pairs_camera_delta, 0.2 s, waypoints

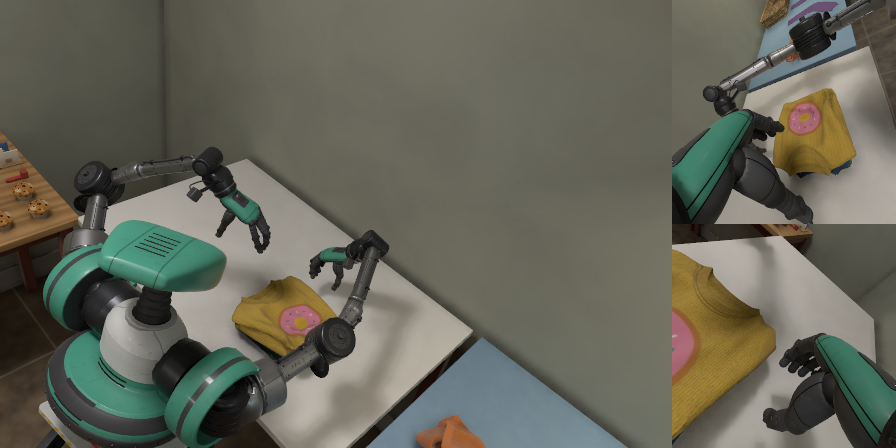R -35 166 1579, -24 80 55, -82 -47 32, 57, tips 15 11 125, 21 82 125, 4 83 125, -12 84 122, -28 86 110. L -244 43 1362, -17 77 61, -94 -31 12, 96, tips 15 13 123, 21 -104 125, 4 -106 126, -12 -107 122, -28 -103 103. Base. Camera 1197, 18 -77 -61

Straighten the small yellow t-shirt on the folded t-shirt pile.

R: position x=-8 y=+17 z=+15 rotation rx=+0.1 ry=+0.1 rz=+0.0 thumb thumb_x=+0 thumb_y=+0 thumb_z=+0 index index_x=+0 index_y=+0 index_z=+0 ring ring_x=+0 ring_y=+0 ring_z=+0 little little_x=+0 little_y=-1 little_z=+0 | L: position x=+0 y=+0 z=+0 thumb thumb_x=+0 thumb_y=+0 thumb_z=+0 index index_x=+0 index_y=-2 index_z=+0 middle middle_x=+0 middle_y=+0 middle_z=+0 ring ring_x=+0 ring_y=+0 ring_z=+0 little little_x=+0 little_y=-1 little_z=+0 | base forward=+0 left=+0 turn_left=+0.0
